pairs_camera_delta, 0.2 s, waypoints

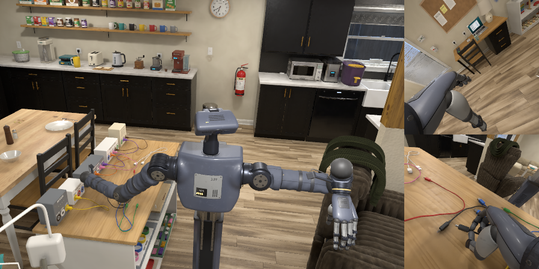R -587 367 1949, -11 70 71, 98 -6 21, 0, tips 18 36 106, 19 54 107, 6 44 68, -9 41 60, -22 40 54. L 443 335 1049, -4 91 42, 11 -41 90, 96, tips 15 12 123, 21 -106 124, 4 -106 125, -13 -107 122, -28 -104 102. Base. Camera 1198, 4 -91 -42

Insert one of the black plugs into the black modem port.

R: position x=+0 y=-3 z=-2 rotation rx=+0.0 ry=-0.1 rz=+0.1 grip=+1 thumb thumb_x=+0 thumb_y=+1 thumb_z=-1 index index_x=+0 index_y=-1 index_z=-1 middle middle_x=+0 middle_y=+0 middle_z=+1 ring ring_x=+0 ring_y=+0 ring_z=+0 little little_x=+0 little_y=+0 little_z=+1 | L: position x=+0 y=+0 z=+0 | base forward=+1 left=+0 turn_left=+0.0
